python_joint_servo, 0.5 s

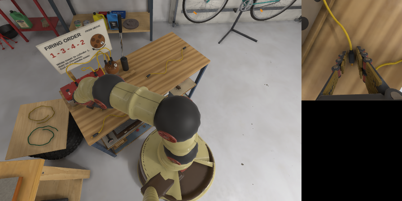R joints -22 14 78 48 -26 40 -79, 610 152 26, 15 -24 -96, -86 -52 0, 26. Torso joints 263. Base. Camera 28 154 956, 37 -30 -88, -62 -79 0
arm.servo_j([-0.387, 0.249, 1.353, 0.836, -0.452, 0.701, -1.378])
arm.gripper.move(0.026)
torso.move(0.263)
base.move(0.000, 0.000, 0.000)

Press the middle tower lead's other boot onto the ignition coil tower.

arm.servo_j([-0.387, 0.250, 1.356, 0.835, -0.455, 0.694, -1.374])
arm.gripper.move(0.000)
